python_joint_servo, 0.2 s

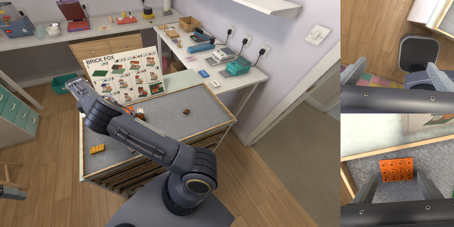R joints -33 78 -54 42 33 78 29, 642 -34 43, 0 0 -100, -41 -91 0, 72. L joints -1 -7 0 109 -20 79 5, 328 291 234, 0 0 -100, 0 -100 0, 110. Torso joints 533. Base. Head -40 52. Camera 30 -47 659, 47 -40 -79, -65 -76 0
right.servo_j([-0.578, 1.354, -0.935, 0.731, 0.580, 1.353, 0.500])
right.gripper.move(0.072)
left.servo_j([-0.015, -0.114, -0.002, 1.900, -0.357, 1.373, 0.087])
left.gripper.move(0.110)
torso.move(0.533)
base.move(0.000, 0.000, 0.000)
head.move(-0.706, 0.911)

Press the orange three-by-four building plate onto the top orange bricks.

right.servo_j([-0.574, 1.370, -0.927, 0.740, 0.582, 1.329, 0.499])
right.gripper.move(0.032)
head.move(-0.705, 0.911)
